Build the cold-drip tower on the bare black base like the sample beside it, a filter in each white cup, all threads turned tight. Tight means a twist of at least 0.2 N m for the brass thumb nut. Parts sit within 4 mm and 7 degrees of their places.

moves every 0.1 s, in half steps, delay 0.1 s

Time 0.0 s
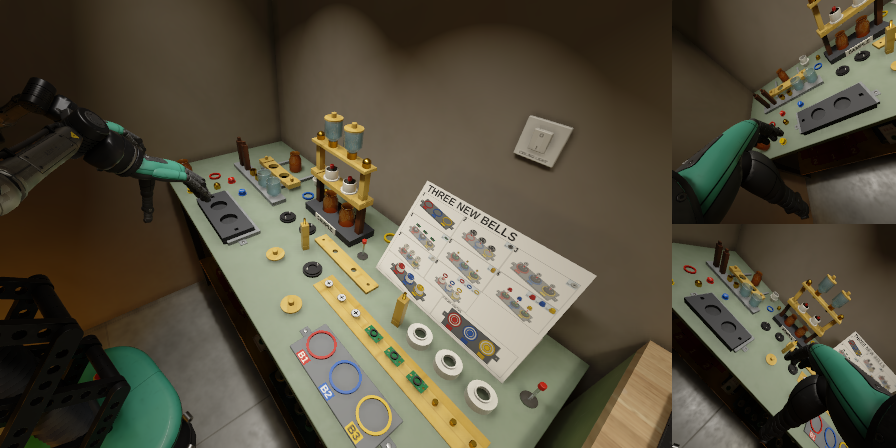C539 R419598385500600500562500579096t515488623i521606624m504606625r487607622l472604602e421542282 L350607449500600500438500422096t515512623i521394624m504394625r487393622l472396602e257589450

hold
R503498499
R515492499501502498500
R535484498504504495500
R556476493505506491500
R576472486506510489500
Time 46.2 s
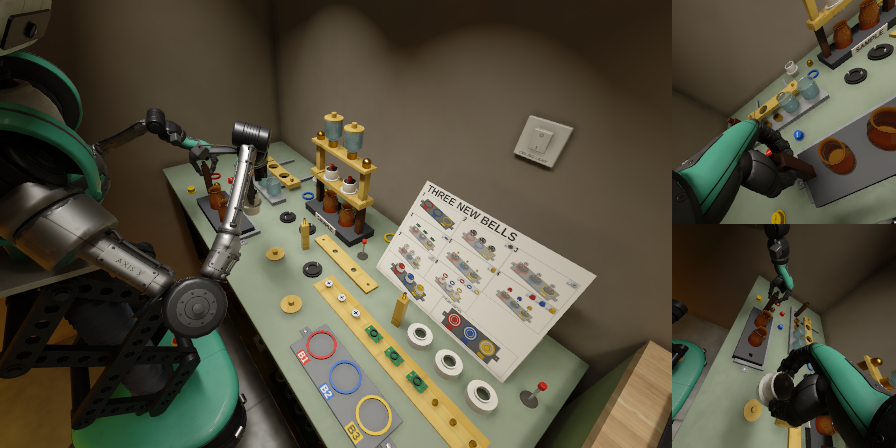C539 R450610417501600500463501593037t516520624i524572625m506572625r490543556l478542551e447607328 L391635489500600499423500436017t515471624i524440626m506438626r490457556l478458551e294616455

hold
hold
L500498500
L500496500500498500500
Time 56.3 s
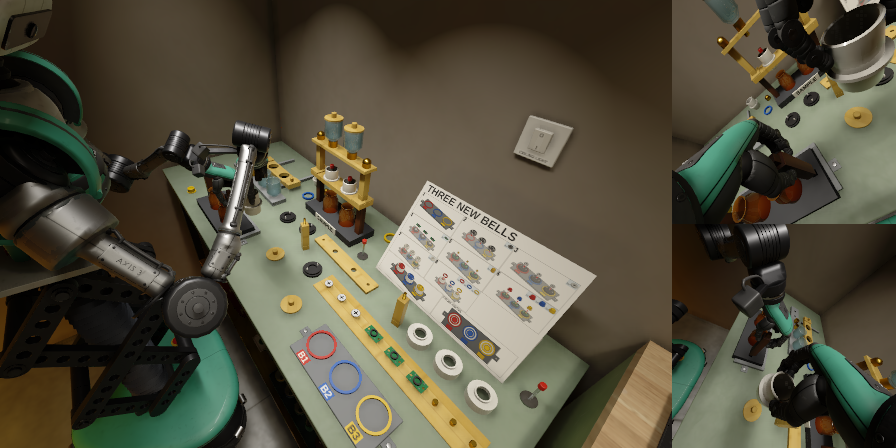C539 R450610417501600500463501593037t515520624i524572626m506572625r490543556l478542551e447607328 L426634443499600500419499441017t515471624i524438625m506439625r490458556l478458551e335624458

L500510500
L500510500
L498510499
L498510499
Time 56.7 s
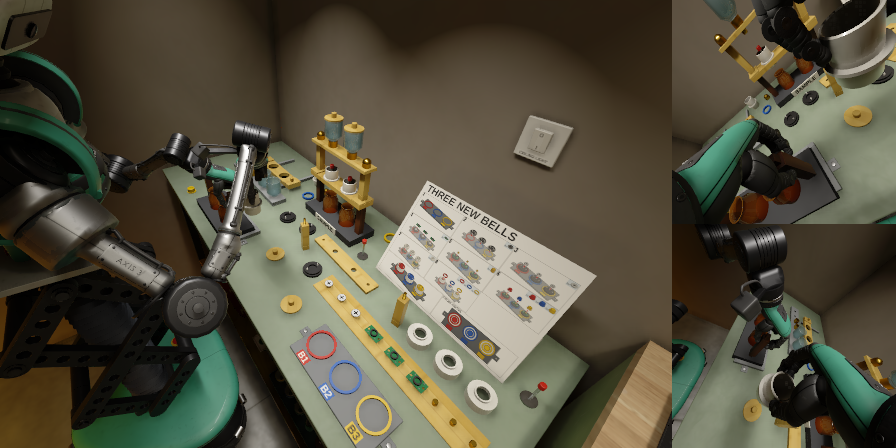C539 R450610417501600500463501593037t515520624i524572626m506572625r490543556l478542551e447607328 L426636443499600500419499441017t515471624i524438625m506439625r490458556l478458551e334624458

L500510500
L500508500
L500508500e497498507
L499508497
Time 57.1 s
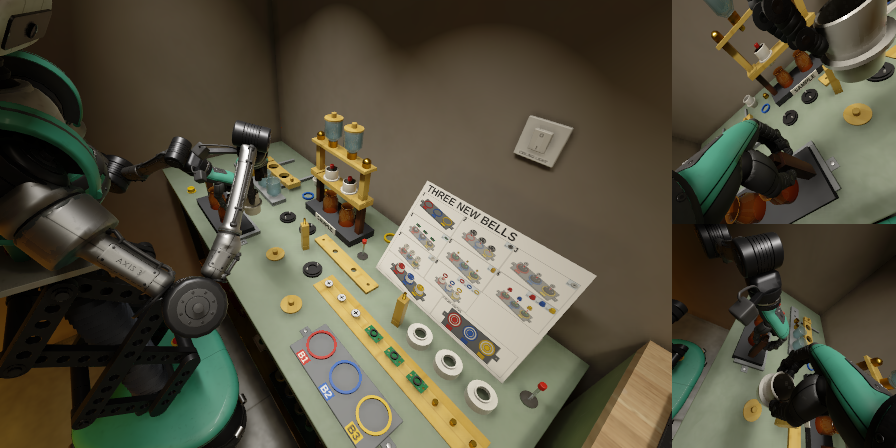C539 R450610417501600500463501593037t515520624i524572626m506572625r490543556l478542551e447607328 L426638443499600500419499441017t515471624i524438625m506439625r490458556l478458551e333624457

hold
L500500500
hold
Rt502511498i499494498
Lt500494499i499503499m500503499
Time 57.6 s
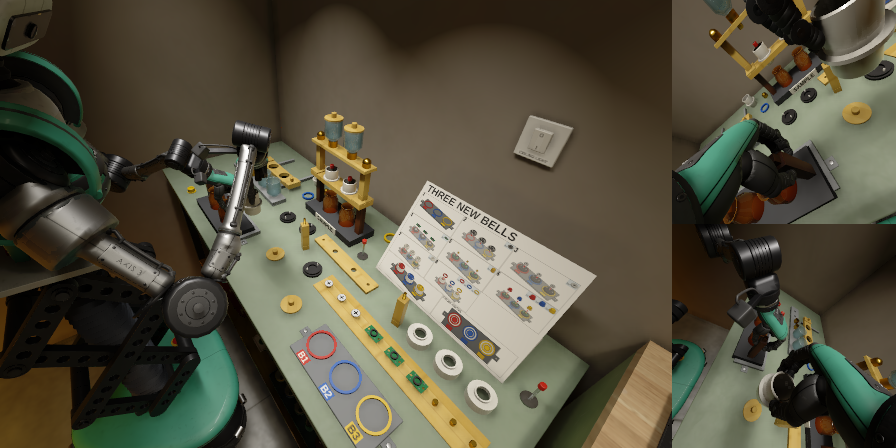C539 R450610417501600500463501593037t515520624i524572626m506572625r490543556l478542551e447607328 L426639443499600500419499441017t515471624i524438625m506439625r490458556l478458551e333624458

L500500500500502500500t500501500i500501500m500501500
Li500499500m500499500
L500500500500500500500t500501500i500498500m500498500
L500492500t500501500i500497500m500497500
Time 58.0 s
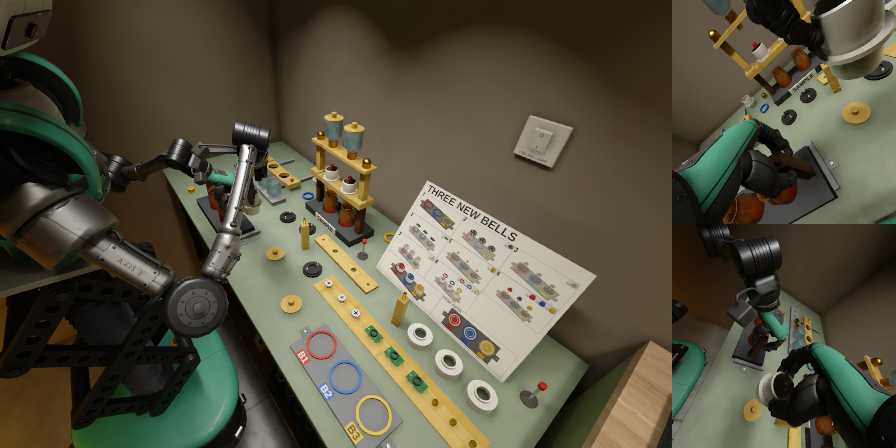C539 R450610417501600500463501593037t516520624i524572625m506572625r490543556l478542551e447607328 L426639443499600500419499442020t515473625i524438625m506438626r490458556l478458551e333624458

L500476500t500502500i500497500m500497500
L500460500t500506500i500493500m500492500r500500503l500501503
L502446501t500504500r500501504
L506442513m500495500r500503505l501502506
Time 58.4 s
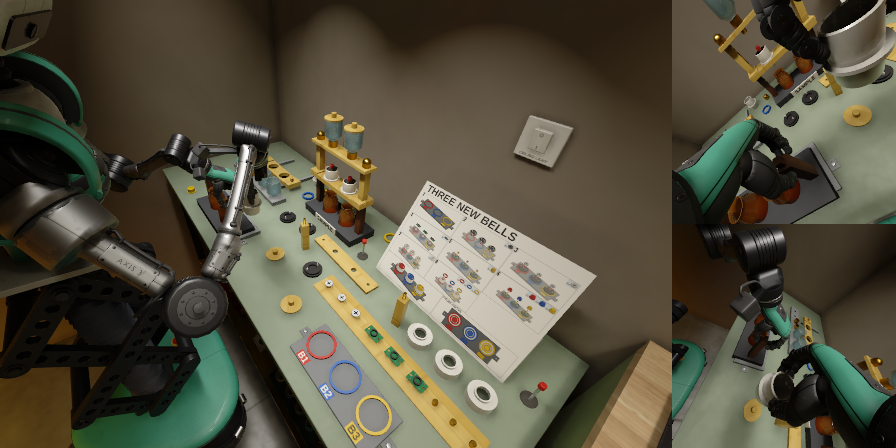C539 R450610417501600500463501593037t516520624i524572625m506572625r490543556l478542551e447607328 L426635443499600500419499441026t515475624i524434625m506434625r490458557l478458551e335623459

L512442530t500506500i500493500m500493500r500501506l500501504
L522452553t500511500i500488500m500489500l500500503
L534464575500498500500t500514500i500485500m500486500r500499503l500500502
L543478585r500500502
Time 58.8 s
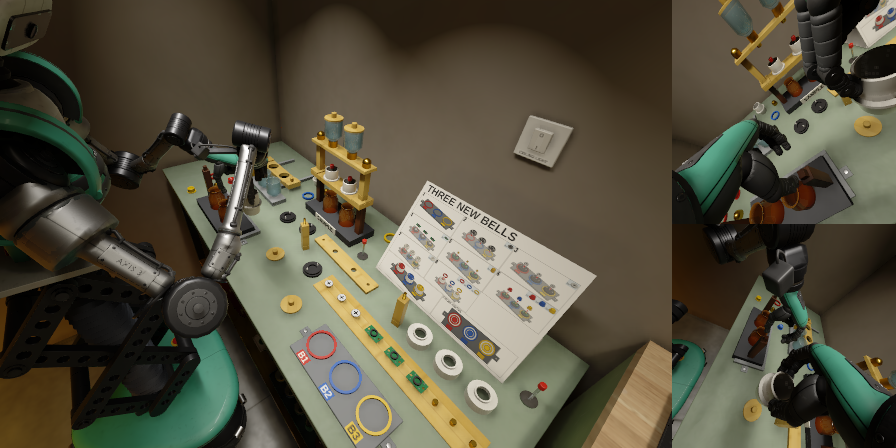C539 R450610417501600500463501593037t516520624i524572625m506572625r490543556l478542551e447607328 L428623449499600500419499441043t515482625i524424625m506424626r490460563l478460557e342621461

L550496588
L555510585501500498500l500500501
L558518584r500500501
L561520583
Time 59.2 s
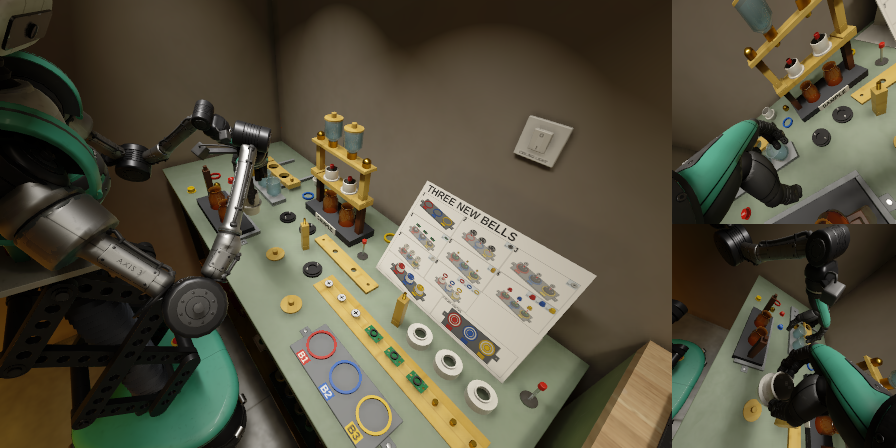C539 R450610417501600500463501593037t516520624i524572625m506572625r490543556l478542551e447607328 L439621467498600500419499441063t515492624i524414625m506414626r490460565l478460558e348617466

L560516585l501501501
Rt500511498i500495499 L556510583e529470520
L549506579500500496500e529470520
L539504566
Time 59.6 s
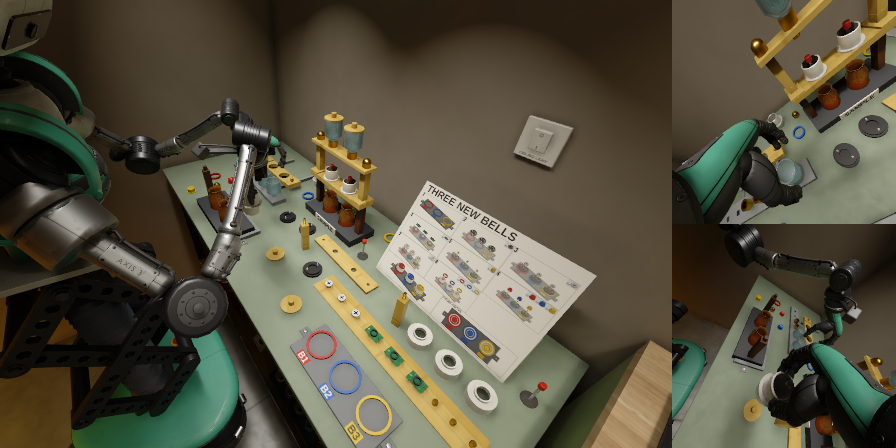C539 R450610417501600500463501593037t516520624i524572625m506572625r490543556l478542551e447607328 L452625485499600500419499441064t515492624i524414625m506414626r490460566l479461559e354611469

L528504549
L518502531
hold
hold
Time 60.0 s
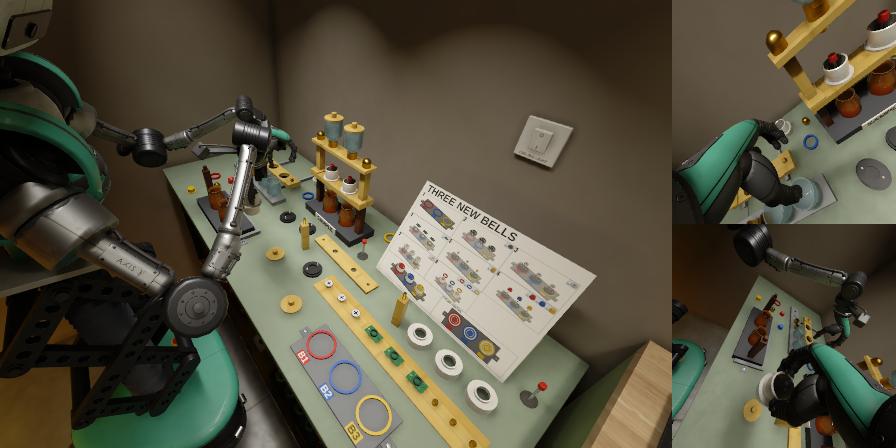C539 R450610417501600500463501593037t516520624i524572625m506572625r490543556l478542551e447607328 L458625496500600499419500441064t515492624i524414625m506414626r490460566l479461560e359607472

hold
hold
L500500500 B500501500
B500507500
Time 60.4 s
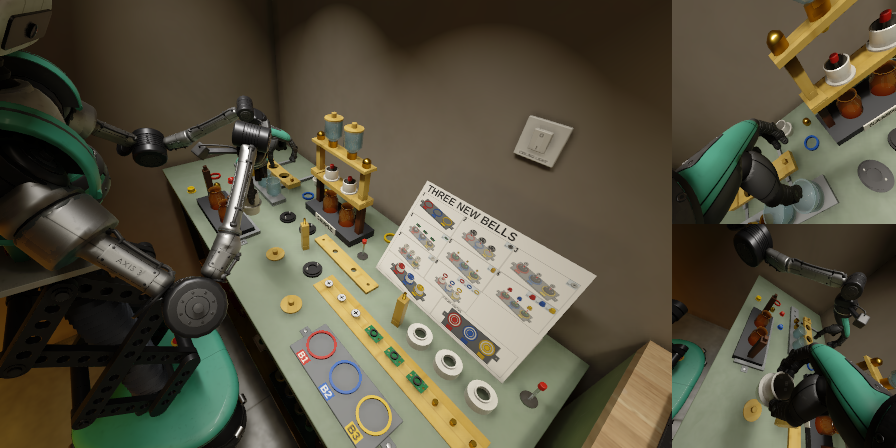C539 R450610417501600500463501593037t516520624i524572625m506572625r490543556l478542551e447607328 L458625496500600500419500441064t515492624i524414625m506414626r490460566l479461560e359607472

B500520501
B500534502
B499544502
B499550502
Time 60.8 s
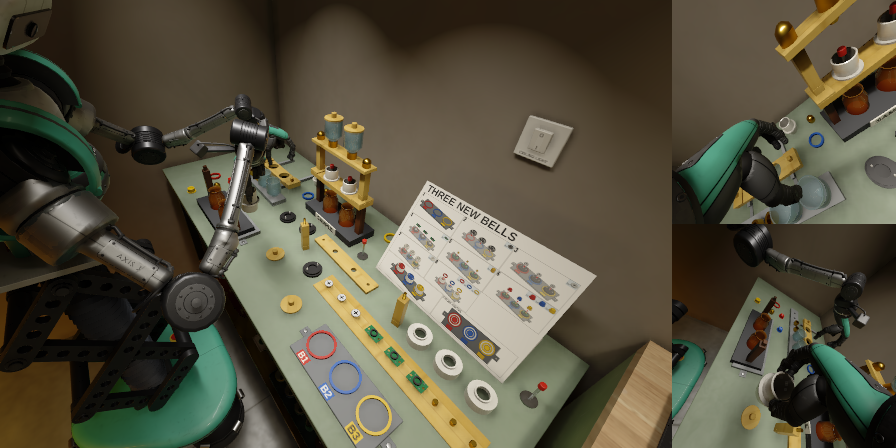C539 R447610422501600500462500593037t516520624i524572625m506572625r490543556l478542551e443607334 L455625501500600500419500441064t515492624i524414625m506414626r490460566l479461560e354607478

B499552502
B499548502
B499539502
B500528501
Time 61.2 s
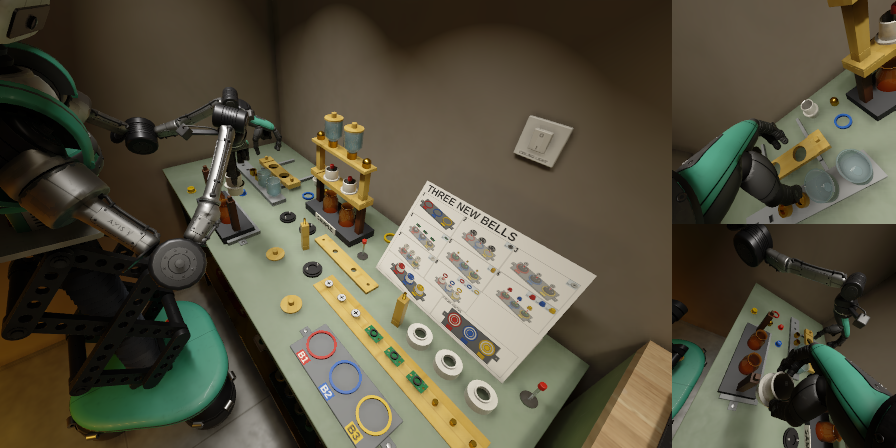C539 R432610442502600500462501592037t516520624i524572625m506572625r490543556l478542551e430607352 L439625520501600500420500440064t515492624i524414625m506414626r490460566l479461560e341607494

B500514501
hold
hold
hold
